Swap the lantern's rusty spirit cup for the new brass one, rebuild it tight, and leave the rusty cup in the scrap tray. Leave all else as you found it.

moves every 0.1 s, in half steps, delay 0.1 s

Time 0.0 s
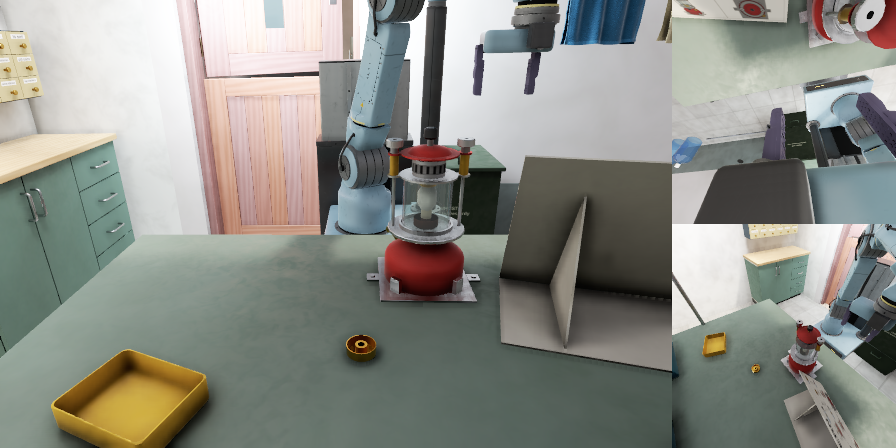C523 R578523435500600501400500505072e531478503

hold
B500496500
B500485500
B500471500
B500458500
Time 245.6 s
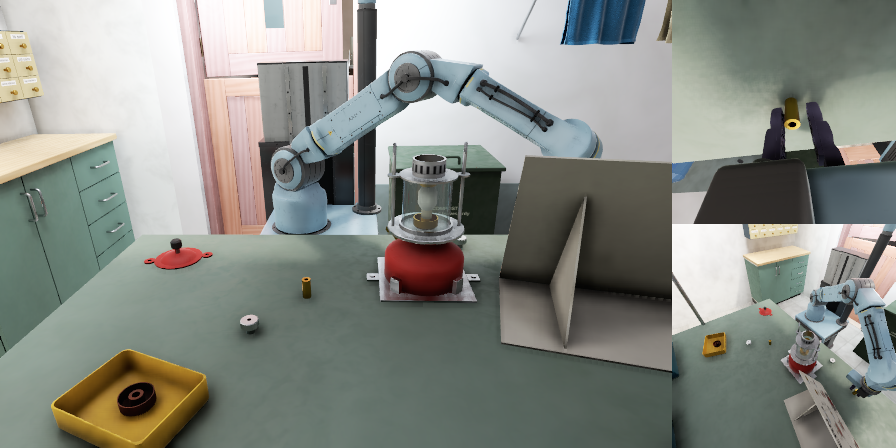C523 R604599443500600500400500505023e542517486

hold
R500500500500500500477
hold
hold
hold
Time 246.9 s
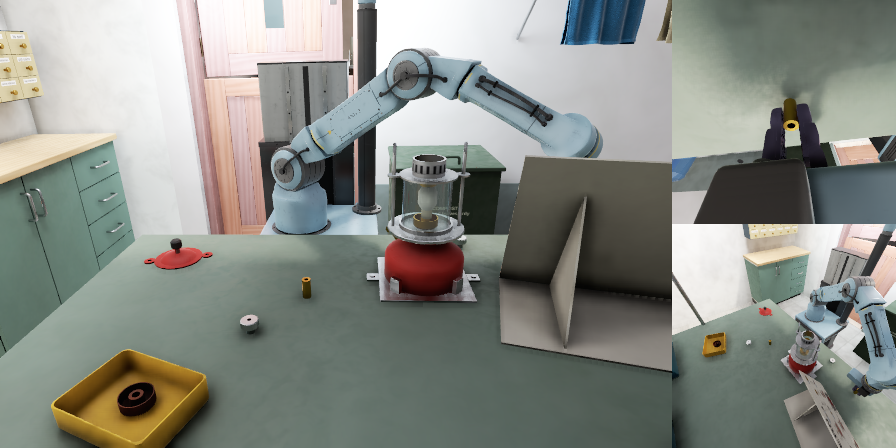C523 R604595443500600500400500505014e541516487

R458416484
R447410480
R441408477
R441408479
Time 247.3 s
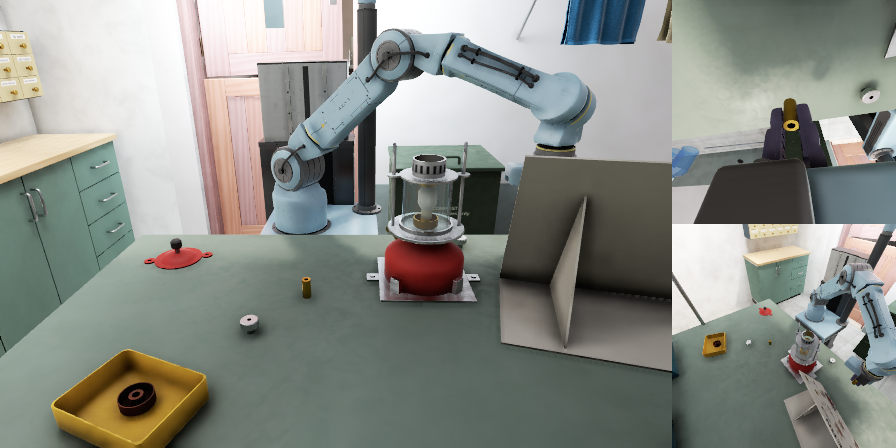C523 R595576439501600500400501505014e533507488

R439404477
R439404477
R441410477
R437408477
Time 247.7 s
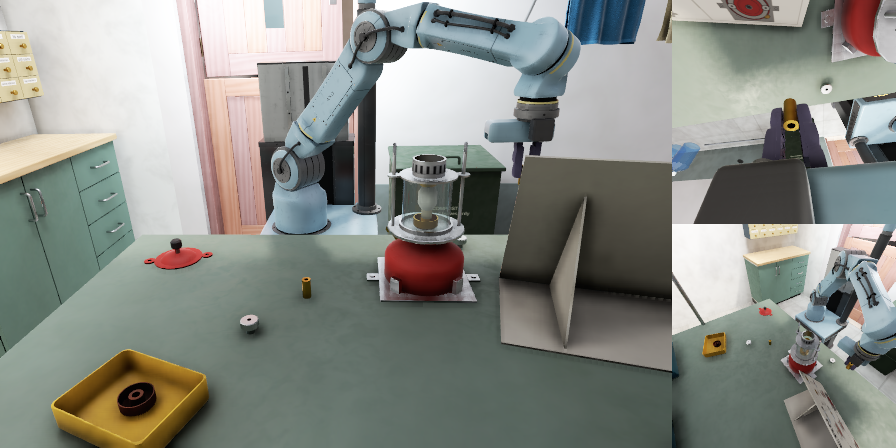C523 R581555434500600500400500505014e522498490

R433414476
R430422473
R424432470
R426448471
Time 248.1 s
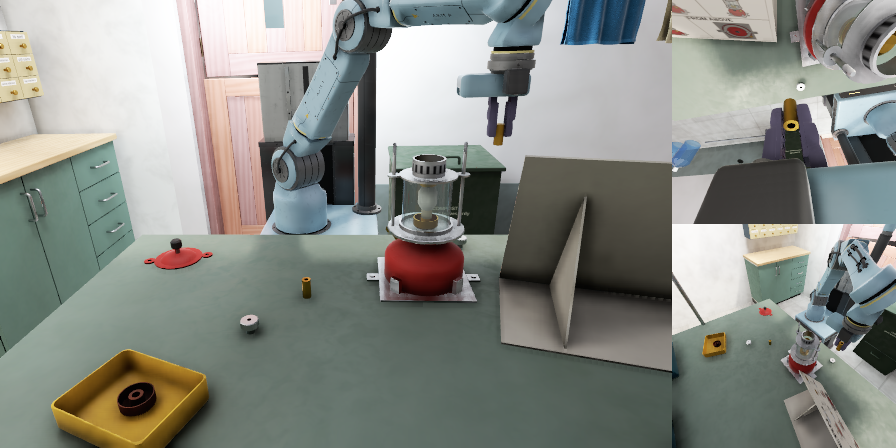C523 R566537428501600500400501505014e513493490

R439470477
R454488484
R473504489
R489514494
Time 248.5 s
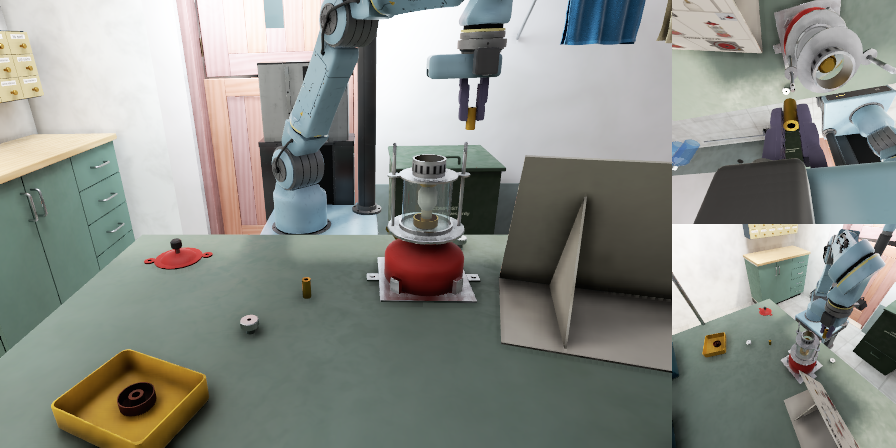C523 R554531423501600500400501505014e506490490

hold
hold
hold
hold
R500508500
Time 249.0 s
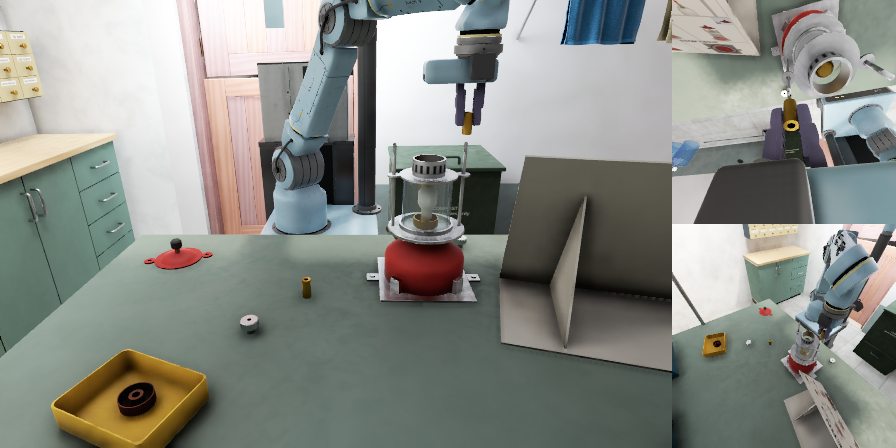C523 R553533423500600500400500505014e506489490

R500514500
R500516500
R500516500
R500514500
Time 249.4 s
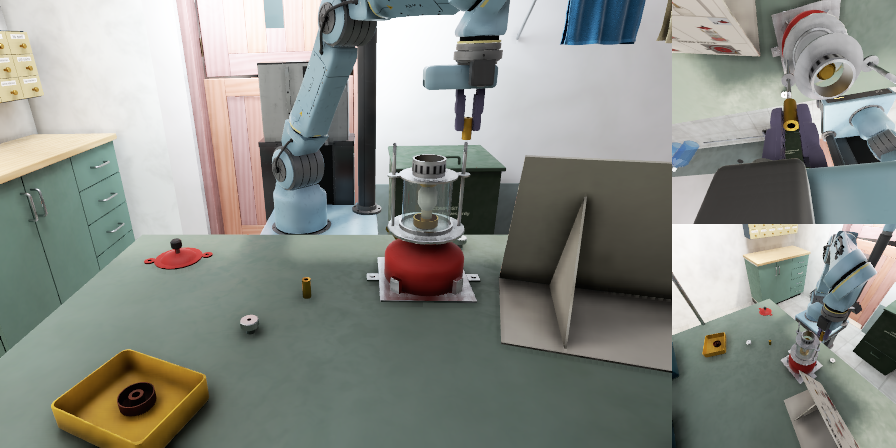C523 R553535423500600500400500505014e506489490

R500512500
hold
hold
hold
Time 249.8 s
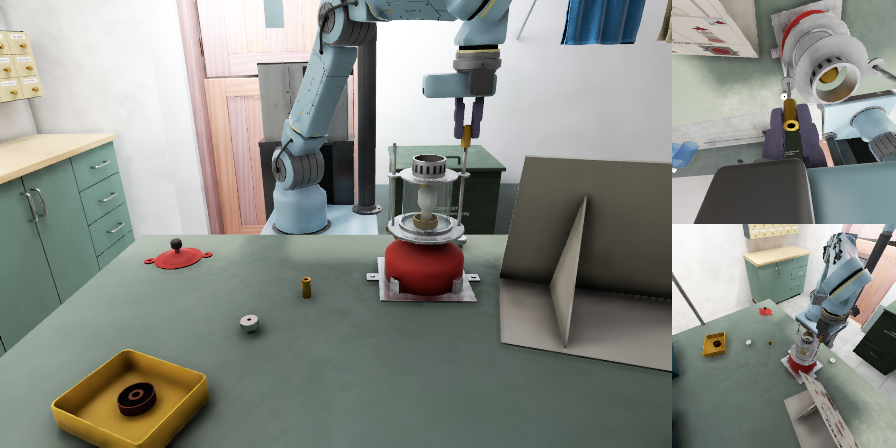C523 R553538423500600500400500505014e505489490

R500508498
R500518498
R500532500
R500538502
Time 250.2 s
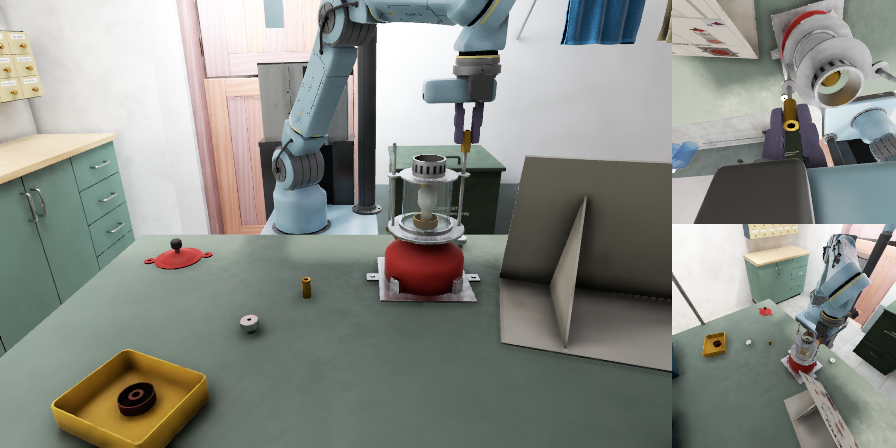C523 R553540423500600500400500505014e506489490

R500536500
R500530500
R500522500
R500514500
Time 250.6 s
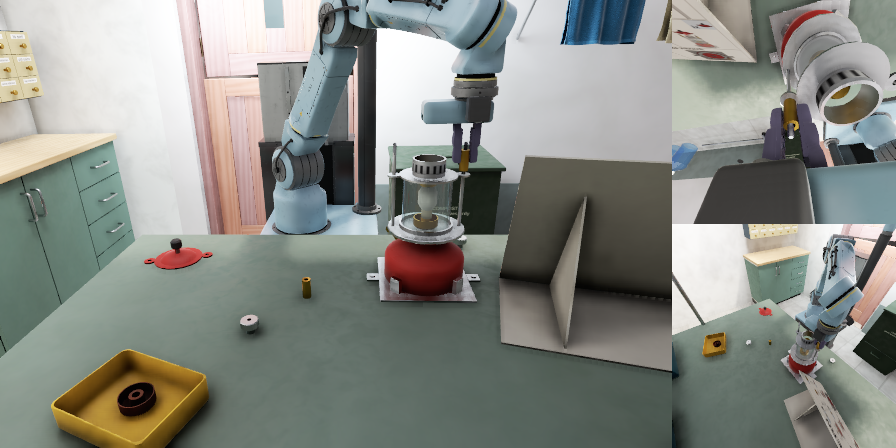C523 R553548423500600500400500505014e506489490

R500508500
hold
hold
hold
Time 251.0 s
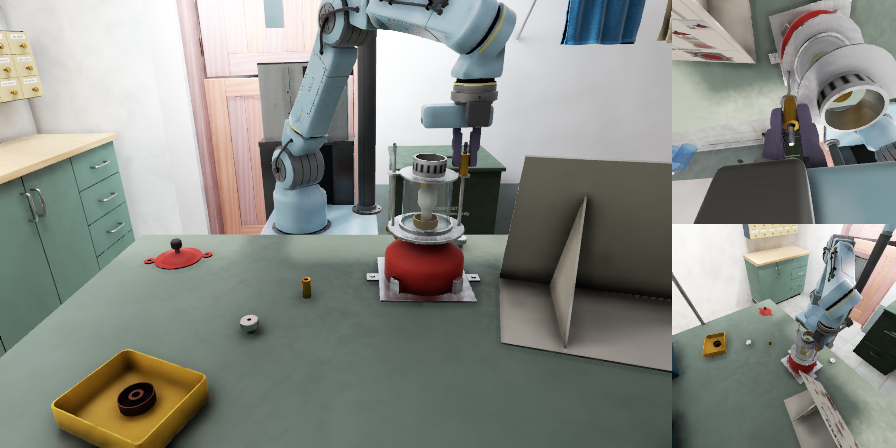C523 R553549423500600500400500505014e506489490

R500502500500500502510
hold
R500502500500500500500
R500500500
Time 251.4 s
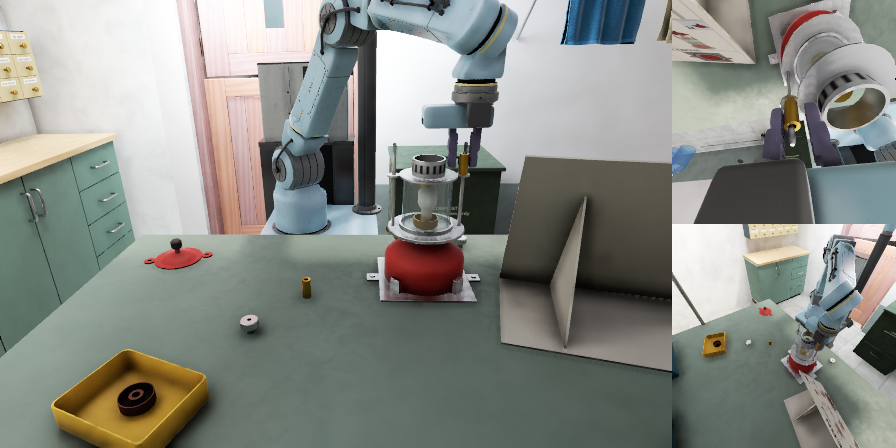C523 R553549423499600500400499505024e506490490

R502492500
R506482499
R506462499
R504436501
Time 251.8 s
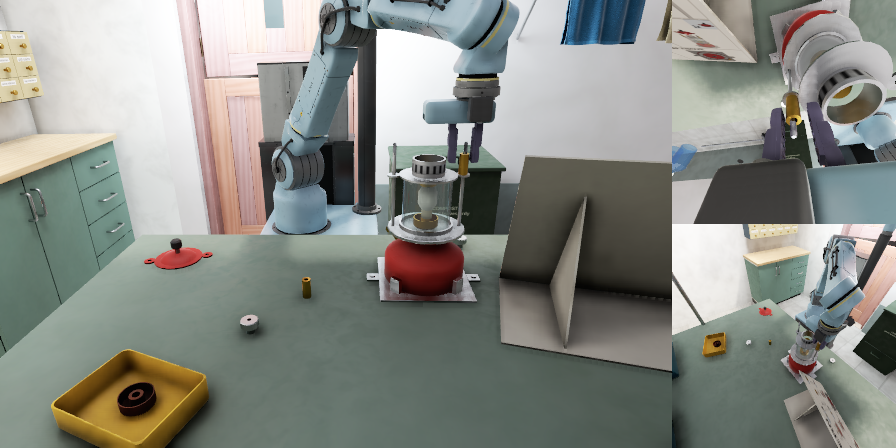C523 R554547423500600500400500505024e506490490

R498428500
R494442499
R480456496
R459464493
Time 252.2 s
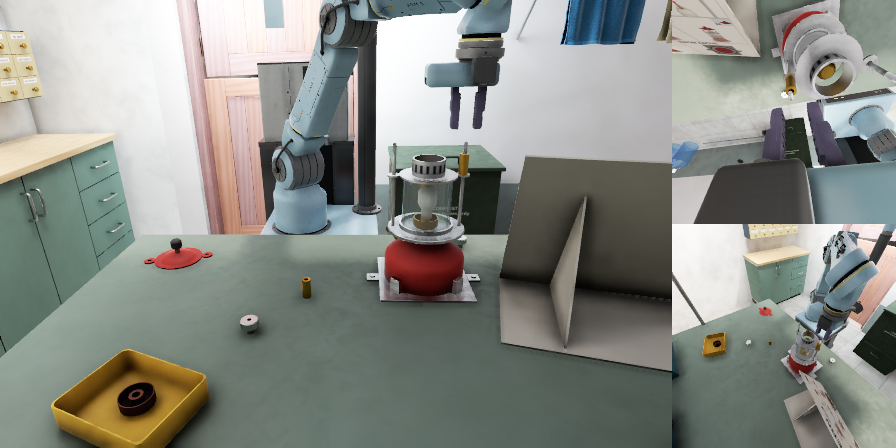C523 R553533422500600500400500505024e506490490

R433470488
R407480483
R394504481
R396534481
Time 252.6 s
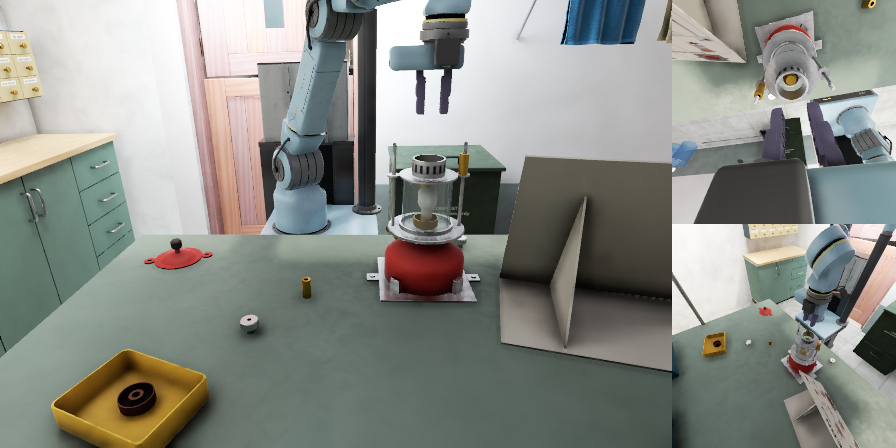C523 R536527419500600500400500505024e499486491

R405560483
R413578485
R422592484
R429598485
